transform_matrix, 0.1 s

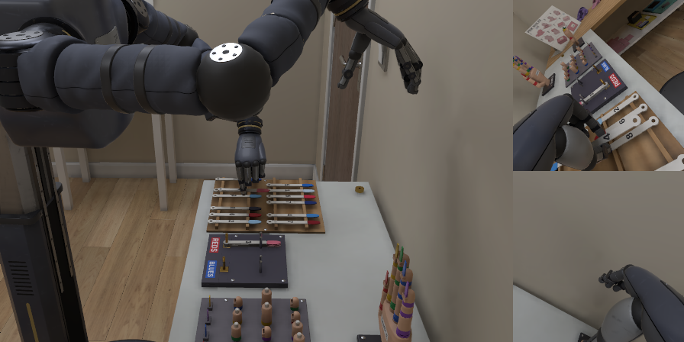R 608 -50 425, 0 0 -100, 100 0 0, 96, tips 15 -12 123, 21 106 124, 4 106 125, -13 107 122, -28 104 102. L 350 198 67, 2 -8 -100, -5 100 -8, 3, tips 15 -33 124, 16 -57 125, 7 -44 72, -10 -40 64, -22 -40 57. Camera 449 -951 699, -5 89 -45, 100 6 0
right matrix: 0.000 1.000 -0.001 0.608 1.000 0.000 -0.001 -0.050 -0.001 -0.001 -1.000 0.425; gripper: 0.096; thumb: 0.015 -0.012 0.123; index: 0.021 0.106 0.124; middle: 0.004 0.106 0.125; ring: -0.013 0.107 0.122; little: -0.028 0.104 0.102
left matrix: -0.999 -0.049 0.016 0.350 -0.050 0.996 -0.079 0.198 -0.013 -0.080 -0.997 0.067; gripper: 0.003; thumb: 0.015 -0.033 0.124; index: 0.016 -0.057 0.125; middle: 0.007 -0.044 0.072; ring: -0.010 -0.040 0.064; little: -0.022 -0.040 0.057

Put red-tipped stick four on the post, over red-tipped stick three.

right matrix: 0.001 1.000 -0.001 0.608 1.000 -0.001 0.000 -0.050 0.000 -0.001 -1.000 0.425
left matrix: -0.998 -0.050 0.022 0.360 -0.052 0.995 -0.080 0.147 -0.018 -0.081 -0.997 0.068; gripper: 0.000; thumb: 0.015 -0.035 0.124; index: 0.016 -0.055 0.125; little: -0.021 -0.040 0.057
